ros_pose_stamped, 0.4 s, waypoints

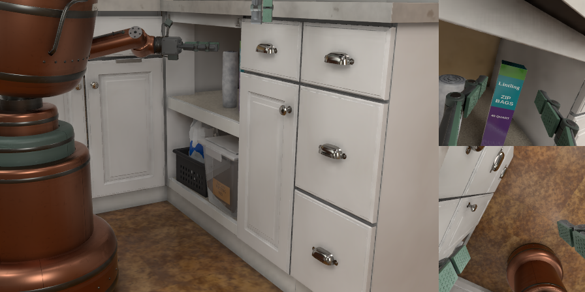R 710 24 721, 0 0 -100, 0 -100 0, 138. L 443 526 615, 97 23 -1, 23 -97 0, 84. Camera 956 -1306 772, -25 93 -27, 97 26 1
right_pose: {position: {x: 0.7104, y: 0.0239, z: 0.7209}, orientation: {x: 1.000, y: 0.001, z: 0.002, w: 0.001}}
right_gripper: {position: 0.1380}
left_pose: {position: {x: 0.4428, y: 0.5260, z: 0.6148}, orientation: {x: -0.706, y: -0.082, z: -0.698, w: 0.080}}
left_gripper: {position: 0.0836}

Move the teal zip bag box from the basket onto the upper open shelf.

finished: true
